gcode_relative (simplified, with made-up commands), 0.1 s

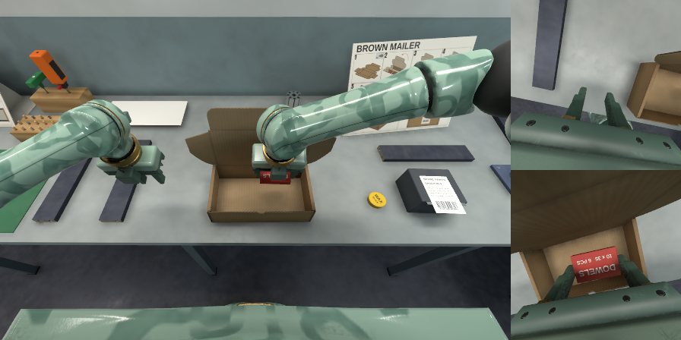R 440 -52 135, 25 -2 -97, -4 -100 1, 77. L 418 255 145, 17 1 -99, 1 -100 -1, 35. Base. Head 0 55. Camera 126 0 599, 57 0 -82, 0 -100 0

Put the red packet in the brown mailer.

T1 G91 G1 X7.8 Y22.8 Z-2.8 A0.0 B-0.2 C0.4 S67.7
